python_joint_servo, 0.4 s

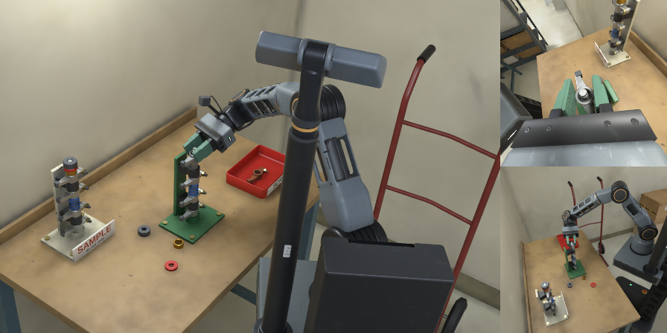R joints -31 34 90 63 85 55, 376 382 243, -61 67 -42, 74 68 -1, 29. Torso joints 538. Base. Camera -984 293 1202, 81 -4 -59, 2 -100 8
arm.servo_j([-0.536, 0.591, 1.579, 1.099, 1.489, 0.952])
arm.gripper.move(0.029)
torso.move(0.538)
base.move(0.000, 0.000, 0.000)

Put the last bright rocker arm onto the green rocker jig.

arm.servo_j([-0.537, 0.632, 1.593, 1.104, 1.463, 0.905])
arm.gripper.move(0.000)
